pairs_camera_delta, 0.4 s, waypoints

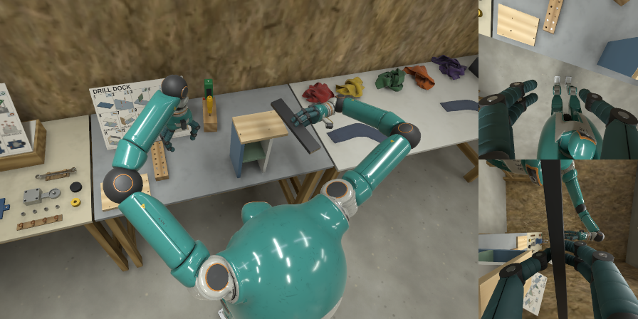R 212 -135 1170, -85 40 -34, 9 -51 -85, 9, tips 0 -13 144, 12 12 146, -12 13 146. L -196 -62 1043, -7 59 81, 85 -39 36, 64, tips 0 41 145, 12 -40 146, -12 -40 147. Base. Camera 1235, 7 -58 -81

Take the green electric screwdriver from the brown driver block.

R: position x=+22 y=-8 z=+7 rotation rx=-0.1 ry=-0.2 rz=-0.1 grip=-9 thumb thumb_x=+0 thumb_y=+38 thumb_z=-27 index index_x=+0 index_y=-36 index_z=-22 middle middle_x=+0 middle_y=-32 middle_z=-19 | L: position x=+0 y=+0 z=+0 grip=+1 thumb thumb_x=+0 thumb_y=+1 thumb_z=+0 index index_x=+0 index_y=+0 index_z=+0 middle middle_x=+0 middle_y=-1 middle_z=+0 | base forward=+0 left=+0 turn_left=+0.0
